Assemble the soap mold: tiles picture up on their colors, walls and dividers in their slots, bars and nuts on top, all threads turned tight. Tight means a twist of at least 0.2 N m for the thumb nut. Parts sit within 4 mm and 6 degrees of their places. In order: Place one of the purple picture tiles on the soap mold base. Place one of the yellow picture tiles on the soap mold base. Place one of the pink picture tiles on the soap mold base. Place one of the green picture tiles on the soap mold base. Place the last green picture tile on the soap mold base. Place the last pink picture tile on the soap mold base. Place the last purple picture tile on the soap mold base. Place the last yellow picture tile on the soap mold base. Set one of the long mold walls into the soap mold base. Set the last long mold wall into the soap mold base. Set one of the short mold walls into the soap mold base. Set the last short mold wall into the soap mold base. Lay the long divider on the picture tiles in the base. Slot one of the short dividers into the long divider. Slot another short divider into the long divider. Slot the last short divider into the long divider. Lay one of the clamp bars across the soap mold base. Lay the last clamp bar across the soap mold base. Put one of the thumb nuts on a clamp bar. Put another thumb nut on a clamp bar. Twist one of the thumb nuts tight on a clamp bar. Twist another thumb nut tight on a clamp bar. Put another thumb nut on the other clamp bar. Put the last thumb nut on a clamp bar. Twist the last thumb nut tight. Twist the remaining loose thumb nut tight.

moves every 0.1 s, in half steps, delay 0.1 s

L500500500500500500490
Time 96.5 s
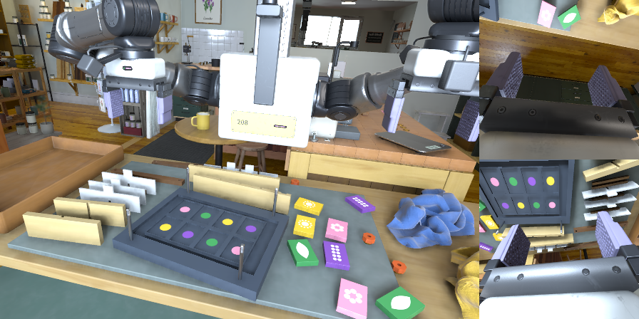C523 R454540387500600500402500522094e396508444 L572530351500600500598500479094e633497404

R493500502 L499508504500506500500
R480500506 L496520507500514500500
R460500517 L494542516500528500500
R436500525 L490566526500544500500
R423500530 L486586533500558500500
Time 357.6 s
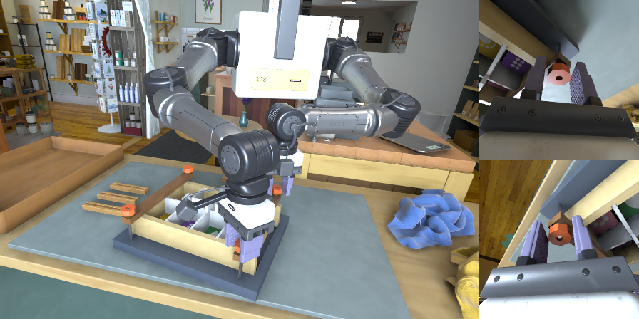C523 R507589351500600500430500571036e461532418 L529588405500600500592500538036e605542435

R500500500500396500500 L499502501500398500500
R500500500500396500500 L500500500500396500500e498520509
R500498500500404500500 L500500500500404500500
R501500499500440500500 L501500499500440500500
R500500500
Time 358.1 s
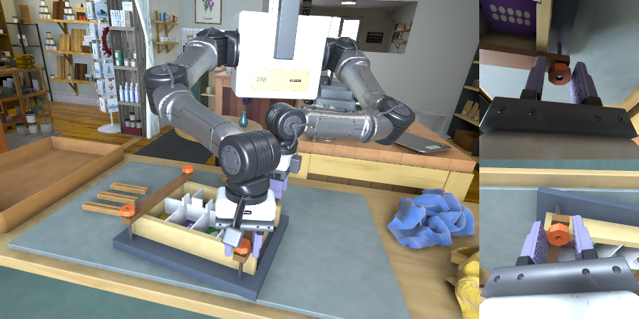C523 R507588351500600500401500487036e461530418 L529588405500600500526500597036e604548438

R501500501500498500500
R500500500500500500481 L500498500499500501481
hold
L500500500
hold
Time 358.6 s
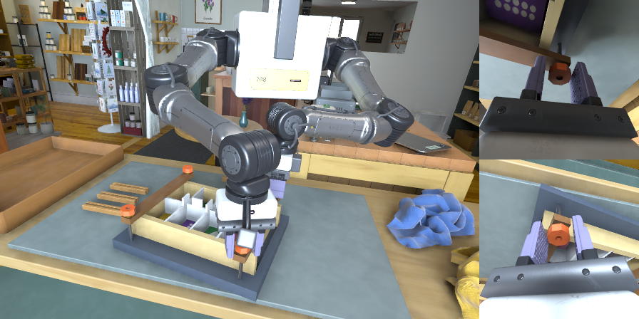C523 R507588351499600500401499483034e461530418 L529588406499600500522500598035e604548438

hold
hold
hold
hold
R500500500500544500500 L499500499499544499500
R500500500500588500500e502514504 L499500499499588499500
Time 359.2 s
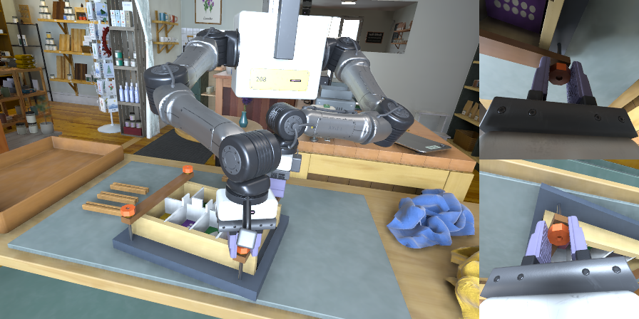C523 R507588351500600500400500497026e461531418 L529588406499600500535500594026e604548437

R500500500500602500500 L499500499499602499500
R500500500500604500500 L500500500499604499500
R500500500500604500500 L500500500499604499500e505470488
R500500500500602500500 L500500500499604499500
R500500500500602500500 L500500500499604499500
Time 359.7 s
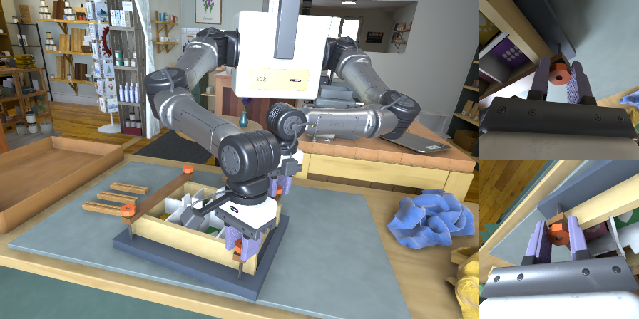C523 R507589351500600500441500581026e461533419 L529588406500600501597500524026e605541435

R500500500499604501500 L500500500497604500500
R501500499499604501500 L500500500497604500500
R501500499499604501500 L500500500497602500500e501476493
R501500499499604501500 L500500500499602501500
R501500499499604501500 L500500500499604501500
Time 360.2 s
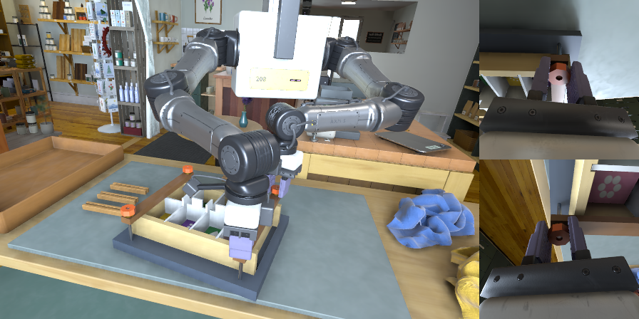C523 R506589352500600500535500594026e461535419 L529588406500600501574500433026e605535433

R500500497499604501500 L500500500499604501500
R500500497499602501500 L501500499499604501500
R500500497499602501500 L501500499499604501500e504482496
R500500497499604501500 L501500499499602501500
R500500497499604501500 L501500499499602501500
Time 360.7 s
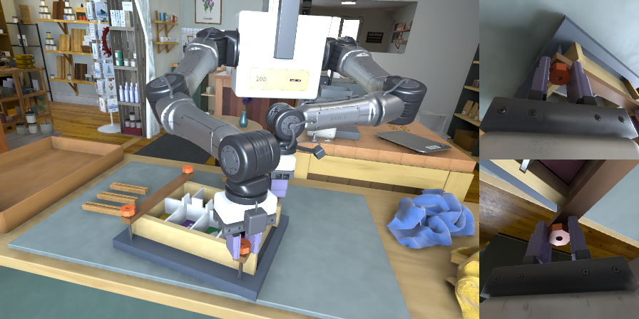C523 R507589352500600500597500523026e462537420 L529588406501600500484500401026e605531432

R500500497499604501500 L501500499500602503500
R500500497499604501500 L501500499500604503500e501484496
R498500496500602500500 L501500499501604501500
R498500496500602500500 L501500499500602500500
R498500496499604501500 L501500499500602500500
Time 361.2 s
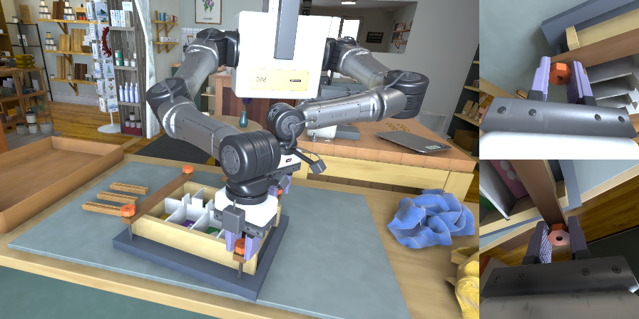C523 R507589352500600500573500432026e463540420 L529588406500600500409500458026e605527431

R497500497500604500500 L501500499500604500500
R497500497500604500500 L500500497500604500500e497486497
R497500497500604500500e509516505 L500500497500602500500
R497500497500604500500 L500500497500602500500
R499500499500604500500 L500500497500604500500
